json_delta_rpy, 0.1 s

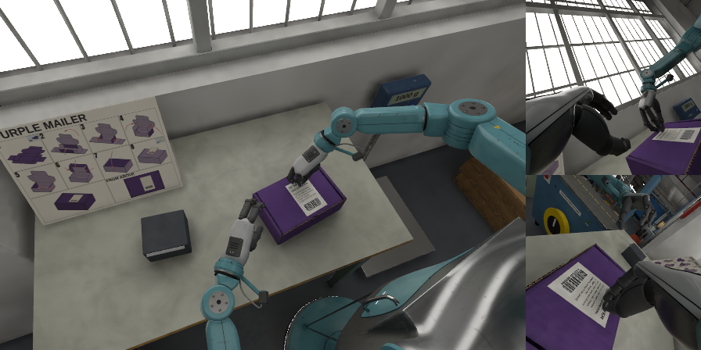R 504 -27 102, 0 3 -100, 2 100 3, 0, tips 15 38 125, 21 51 125, 4 55 126. L 437 165 186, 40 -72 -57, -57 30 -77, 50, tips 15 -15 124, 21 -80 125, 4 -79 125. Base. Camera 196 343 881, 42 -31 -85, -53 -85 5

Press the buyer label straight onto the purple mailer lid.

{"right": {"position": {"x": 0.0, "y": 0.3, "z": -5.8}, "thumb": {"thumb_x": 0.0, "thumb_y": 1.1, "thumb_z": -0.9}, "index": {"index_x": 0.0, "index_y": -2.0, "index_z": -0.4}}}
